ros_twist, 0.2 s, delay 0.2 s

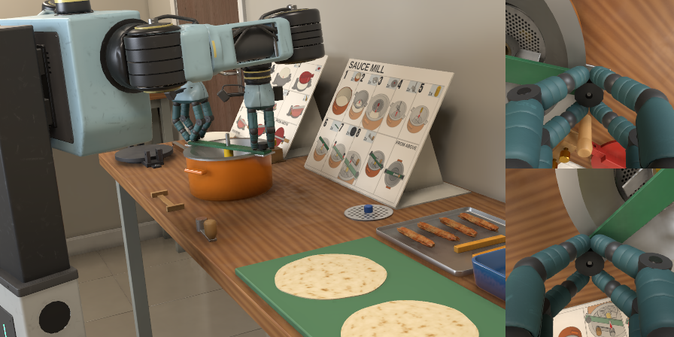R 472 25 129, 0 0 -100, 58 81 0, 0, tips 19 -6 132, 19 8 131, -19 10 131, -19 -8 131. L 436 246 129, 0 0 -100, -37 93 0, 0, tips 18 7 131, 19 -8 131, -19 -9 132, -19 8 132. Base. Camera -517 -1231 490, 59 77 -25, 78 -62 -8

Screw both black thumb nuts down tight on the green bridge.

right_twist: {linear: {x: -0.001, y: -0.001, z: -0.002}, angular: {x: 0.01, y: -0.03, z: -0.67}}
right_gripper: {position: 0.000}
right_thumb: {thumb_x: 0.000, thumb_y: 0.023, thumb_z: -0.012}
right_index: {index_x: 0.000, index_y: -0.027, index_z: -0.016}
right_middle: {middle_x: 0.000, middle_y: -0.020, middle_z: -0.015}
right_ring: {ring_x: 0.000, ring_y: 0.028, ring_z: -0.017}
left_twist: {linear: {x: 0.005, y: -0.001, z: 0.001}, angular: {x: -0.01, y: 0.00, z: -0.67}}
left_gripper: {position: 0.000}
left_thumb: {thumb_x: 0.000, thumb_y: -0.040, thumb_z: -0.014}
left_index: {index_x: 0.000, index_y: 0.054, index_z: -0.021}
left_middle: {middle_x: 0.000, middle_y: 0.056, middle_z: -0.023}
left_ring: {ring_x: 0.000, ring_y: -0.056, ring_z: -0.023}
cmd_vel: {linear: {x: 0.000, y: 0.000}, angular: {z: 0.00}}
